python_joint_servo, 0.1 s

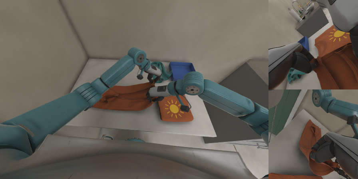R joints 48 46 -61 126 65 -61 -7, 356 -79 951, 1 5 -100, 26 96 5, 0, tips 14 44 121, 17 57 125, 4 54 123. L joints 54 0 -47 77 51 -76 -24, 490 -82 952, 0 0 -100, -26 96 0, 0, tips 15 -44 122, 16 -58 125, 5 -56 124. Torso joints 359. Base. Head 5 56. Camera 122 6 1403, 56 4 -83, 8 -100 0
right.servo_j([0.836, 0.807, -1.063, 2.194, 1.137, -1.070, -0.131])
right.gripper.move(0.000)
right.move_thumb(0.014, 0.044, 0.121)
right.move_index(0.017, 0.057, 0.125)
right.move_middle(0.004, 0.054, 0.123)
left.servo_j([0.936, -0.005, -0.828, 1.336, 0.888, -1.330, -0.420])
left.gripper.move(0.000)
left.move_thumb(0.015, -0.044, 0.122)
left.move_index(0.016, -0.058, 0.125)
left.move_middle(0.005, -0.056, 0.124)
torso.move(0.359)
base.move(0.000, 0.000, 0.000)
head.move(0.080, 0.980)

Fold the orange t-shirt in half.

right.servo_j([0.861, 0.869, -1.033, 2.216, 1.222, -1.087, -0.168])
right.move_thumb(0.018, 0.066, 0.111)
right.move_index(0.020, 0.037, 0.116)
right.move_middle(0.005, 0.049, 0.121)
left.servo_j([1.006, -0.035, -0.892, 1.297, 0.922, -1.305, -0.363])
left.move_thumb(0.019, -0.067, 0.111)
left.move_index(0.019, -0.038, 0.116)
left.move_middle(0.005, -0.048, 0.120)
head.move(0.079, 0.980)
